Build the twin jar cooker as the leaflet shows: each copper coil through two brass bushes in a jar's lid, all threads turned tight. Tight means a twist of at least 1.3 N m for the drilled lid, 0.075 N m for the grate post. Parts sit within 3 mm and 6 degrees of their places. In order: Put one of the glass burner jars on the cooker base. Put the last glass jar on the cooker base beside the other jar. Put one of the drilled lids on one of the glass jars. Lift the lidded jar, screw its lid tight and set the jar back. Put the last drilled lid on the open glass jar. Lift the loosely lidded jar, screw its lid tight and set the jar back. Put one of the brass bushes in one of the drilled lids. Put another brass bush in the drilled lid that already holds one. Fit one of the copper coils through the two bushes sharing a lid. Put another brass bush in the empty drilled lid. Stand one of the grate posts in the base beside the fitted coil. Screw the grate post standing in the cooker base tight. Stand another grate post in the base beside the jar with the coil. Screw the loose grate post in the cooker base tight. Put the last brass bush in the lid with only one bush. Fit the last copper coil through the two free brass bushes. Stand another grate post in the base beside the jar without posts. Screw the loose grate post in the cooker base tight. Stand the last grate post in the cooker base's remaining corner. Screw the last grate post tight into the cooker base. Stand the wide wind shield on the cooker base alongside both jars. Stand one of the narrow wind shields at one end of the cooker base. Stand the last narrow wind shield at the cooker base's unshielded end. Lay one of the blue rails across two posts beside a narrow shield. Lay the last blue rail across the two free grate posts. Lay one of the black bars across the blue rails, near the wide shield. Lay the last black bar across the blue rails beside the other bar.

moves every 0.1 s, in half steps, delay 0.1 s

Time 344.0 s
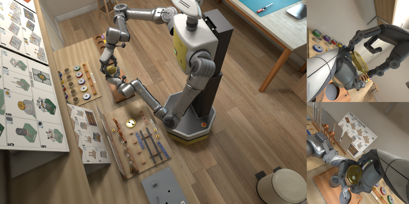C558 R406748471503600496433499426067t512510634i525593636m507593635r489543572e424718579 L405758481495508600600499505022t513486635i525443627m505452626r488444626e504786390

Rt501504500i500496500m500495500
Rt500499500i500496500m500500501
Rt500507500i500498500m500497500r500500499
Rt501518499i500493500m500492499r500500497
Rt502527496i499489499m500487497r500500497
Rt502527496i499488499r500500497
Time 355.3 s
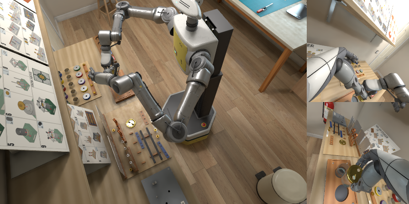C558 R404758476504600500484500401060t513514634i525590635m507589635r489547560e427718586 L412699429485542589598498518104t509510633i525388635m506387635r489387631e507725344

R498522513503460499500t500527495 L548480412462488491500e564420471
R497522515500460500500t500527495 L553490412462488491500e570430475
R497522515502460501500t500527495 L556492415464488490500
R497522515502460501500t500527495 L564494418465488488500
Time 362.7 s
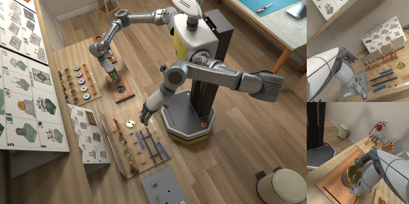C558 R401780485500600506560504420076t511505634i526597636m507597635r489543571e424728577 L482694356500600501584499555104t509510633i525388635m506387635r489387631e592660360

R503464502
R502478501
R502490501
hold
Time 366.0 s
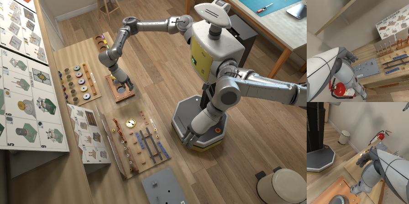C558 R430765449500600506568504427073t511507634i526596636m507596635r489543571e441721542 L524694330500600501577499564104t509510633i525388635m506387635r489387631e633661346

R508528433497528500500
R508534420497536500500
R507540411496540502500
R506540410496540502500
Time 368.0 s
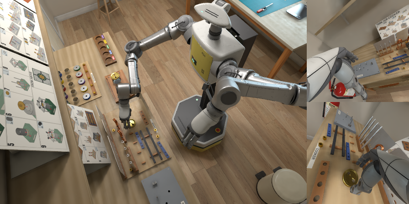C558 R434789393500600500490500401073t511507634i525596636m507596635r489543571e444741506 L524694330500600501577499564104t509510633i525388635m506387635r489387631e633660346

R507520504
R507528504
R503526503
R503526503
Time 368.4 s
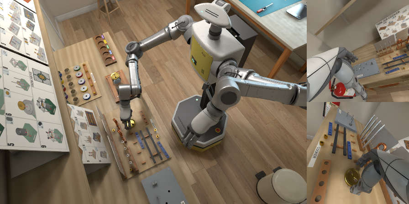C558 R434792393500600500490500401073t511507634i525596636m507596635r489543571e445743506 L524694330500600501577500564104t509510633i525388635m506387635r489387631e633660346

R502522501
R503514503
hold
hold
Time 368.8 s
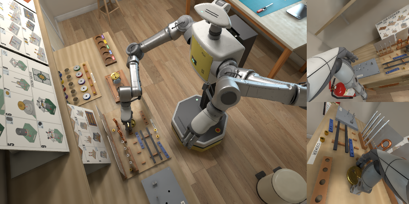C558 R435797393500600500490500401073t511507634i525596636m507596635r489543571e446746506 L524694330500600501577499564104t509510633i525388635m506387635r489387631e633660346

hold
Rt500501500i500499500m500498500
Rt501504500i500496500m500495500
hold
Rt501504500i500496500m500495500
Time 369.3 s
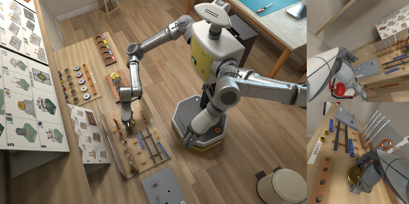C558 R435797393500600500490500401068t512509634i525593636m507593635r489543571e446746506 L524694330500600501577499564104t509510633i525388635m506387635r489387631e633660346

Rt501504500i500496500m500495500
Rt501504500i500495500m500495500
Rt500499500i500495500m500499500
Ri500495500
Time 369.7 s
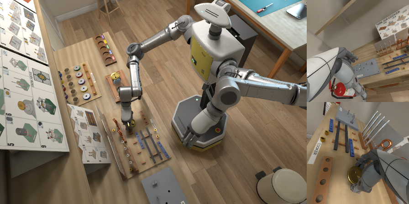C558 R435797393500600500490500401062t512511634i526588636m507590635r489543571e446746506 L524694330500600501577499564104t509510633i525388635m506387635r489387631e633660346

Rt500504500i500499500m500498500r500500499
Rt501507500i500501500r500500497
hold
Ri500499500m500497500r500500497
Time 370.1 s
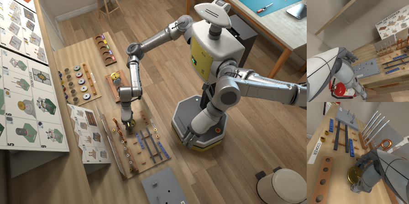C558 R435797393500600500490500401061t512512634i526589636m507589636r489543569e446746506 L524694330500600501577499564104t509510633i525388635m506387635r489387631e633660346

Ri500498500r500501497
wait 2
R500500503
hold
R502492504500504500500
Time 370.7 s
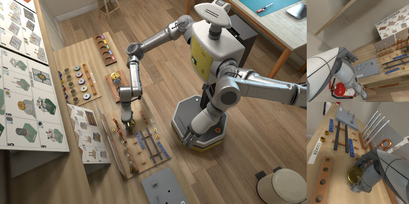C558 R435797393500600500490500401061t512512634i526588636m507589636r489544566e446746506 L524694330500600501577499564104t509510633i525388635m506387635r489387631e633660346

R506484508500510500500
R515484513500522500500
R524492518500532500500
R527496521500536500500
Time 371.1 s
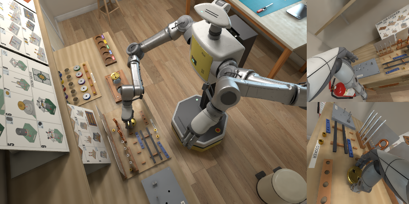C558 R437795395500600500476500403061t512512634i526588636m507589636r489544566e447749508 L524694330500600501577499564104t509510633i525388635m506387635r489387631e633660346

R527498521500538500500
R526498519500538500500
R526500519500538500500
R526498519502538501500
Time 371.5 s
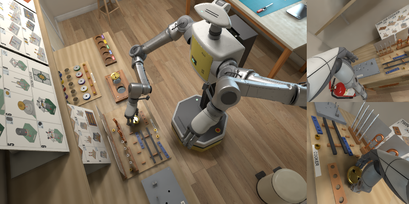C558 R442795399500600500451500413061t512512634i526588636m507589636r489544566e450756510 L524694330500600501577499564104t509510633i525388635m506387635r489387631e633660346

R524498521502538501500e513524490
R526498522502538501500e515522489
R526498522500538500500e517524486
R526498519500538500500e518524482
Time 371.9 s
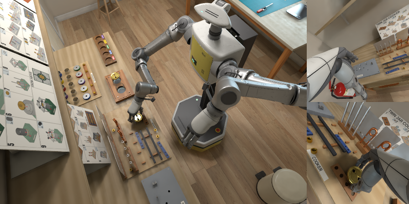C558 R447795403500600499429499430061t512512634i526588636m507589636r489544566e454762508 L524694330500600501577499564104t509510633i525388635m506387635r489387631e633660346

R526500519503538500500
R526500519503538500500
R524500521502536501500
R520506517502528501500
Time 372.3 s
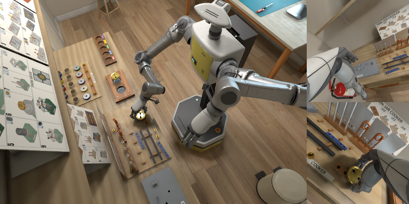C558 R452795407500600499413500451061t512512634i526588636m507589636r489544566e458767505 L524694330500600501577499564104t509510633i525388635m506387635r489387631e633660346

R515508510503518500500
R508506506503510500500
hold
hold
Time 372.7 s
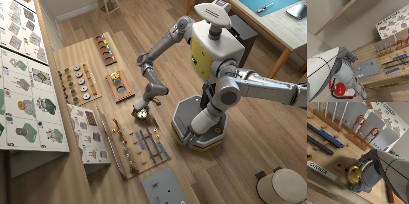C558 R454796408500600500408500460061t512512634i526588636m507589636r489544566e460769503 L524694330500600501577499564104t509510633i525388635m506387635r489387631e633660346

hold
Rt500502500m500498500
Rt500501500i500500501m500499500
Rt500499500i500501500m500501500
Rm500501500
Rt500499500i500501499m500501500
Rt500498500i500502500m500501500
Rt499496500i500503500m500504500
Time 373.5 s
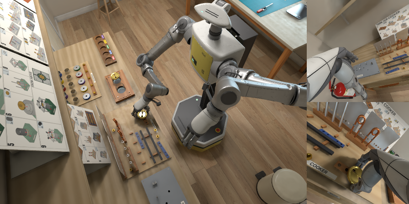C558 R454796408500600500409500460064t512511634i526590635m507591636r489544566e460769503 L524694330500600501577499564104t509510633i525388635m506387635r489387631e633661346

Rt500497500m500503500
Rt500499500i500502500r500500502
Rr500499504
Rr500499504
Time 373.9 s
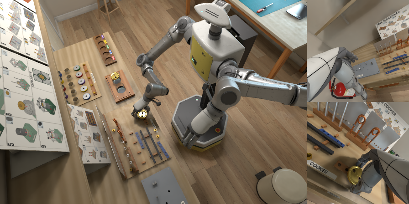C558 R454796408500600500409500459070t512508634i526593636m507594636r489544568e460769503 L524694330500600501577499564104t509510633i525388635m506387635r489387631e633661346

Rr500499503
R500502503
R500506503r500500501
R500506503m500499500
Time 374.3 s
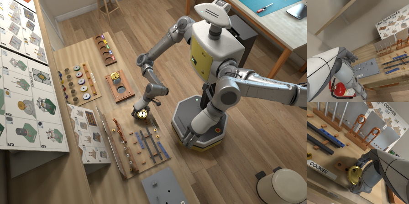C558 R454797408500600500409500459070t512508634i526593636m507594636r489543571e460769503 L524694330500600501577499564104t509510633i525388635m506387635r489387631e633660346

R500502503
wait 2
Rt500503500i499497500m500496500
Rt501504500i499496500m500495500
Rt501504500i500496500
Rt501504500i500496500m500495500
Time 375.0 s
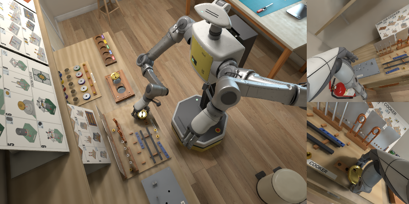C558 R453797408500600500409500459064t512511634i526590636m507591636r489543571e461770503 L524694330500600501577499564104t509510633i525388635m506387635r489387631e633661346

Rt500499500i500501500m500495500
Rt500501500i500500499m500499500
Rt500508500i500497500m500497500r500500499
Rt501516499i500493500m500494499r500500497
Rt501519498i499491499m500492498
Rt501517498r500500497
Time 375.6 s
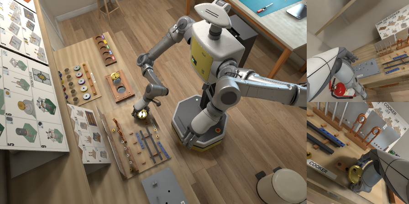C558 R453797408500600500409500459061t512513634i526589636m507590635r489543569e461770503 L524694330500600501577500564104t509510633i525388635m506387635r489387631e633661346

Rt501518498i499490499m500490498r500500497
Rt501518498r500500497
Rt501518498r500500497
Rt501518498r500501497
Rt501518498r500501497
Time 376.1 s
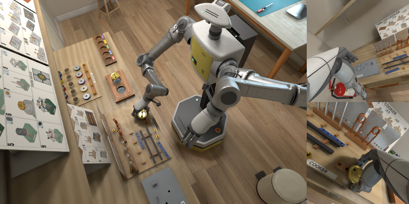C558 R453797408500600500409500459060t512513634i526588635m507590635r489543564e461770503 L524694330500600501577499564104t509510633i525388635m506387635r489387631e633661346

Rt501518498
Rt501518498r500501498e493492502
Rt501518498e473468504
Rt501518498r500501499e456442505
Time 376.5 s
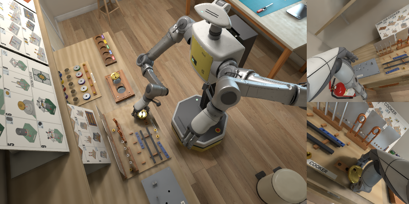C558 R453797408500600500409500459060t512513634i526588635m507590635r489545561e458767503 L524694330500600501577499564104t509510633i525388635m506387635r489387631e633661346

Rt501518498r499502499e451426502
Rt501518498e453422499
Rt501518498e463434497
Rt501518498
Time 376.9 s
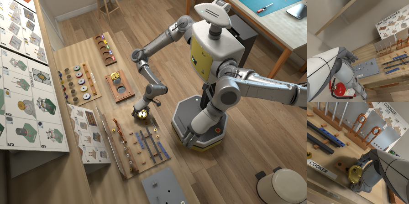C558 R454797408500600500409500460060t512513634i526588635m507590635r488547560e449753503 L524694330500600501577499564104t509510633i525388635m506387635r489387631e633661346

Rt501518498
Rt501518498
Rt501518498
Rt501518498
R500490503t501518498m499491499
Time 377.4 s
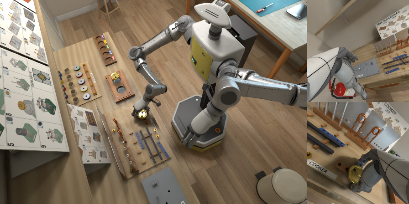C558 R453797408500600500409500459060t512513634i526588635m507590635r488547560e449751503 L524694330500600501577499564104t509510633i525388635m506387635r489387631e633661346

R500474503t501518498
R496456507500498500500t501518498
R490446515500496500500t501518498e483466514
R480438530500492500500t501518498m500491499e477456533
